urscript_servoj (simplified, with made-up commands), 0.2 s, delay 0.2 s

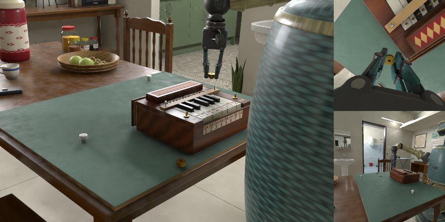R joints 140 64 43 122 106 79 -76, 599 -347 159, 1 0 -100, 83 56 1, 22. Torso joints 507. Base. Camera -169 682 508, 64 -68 -36, -72 -70 3
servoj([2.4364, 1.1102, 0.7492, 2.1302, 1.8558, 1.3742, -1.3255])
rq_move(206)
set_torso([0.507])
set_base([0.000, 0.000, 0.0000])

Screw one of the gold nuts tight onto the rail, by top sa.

servoj([2.4116, 1.1221, 0.8314, 2.1926, 1.8642, 1.4169, -2.1280])
rq_move(222)
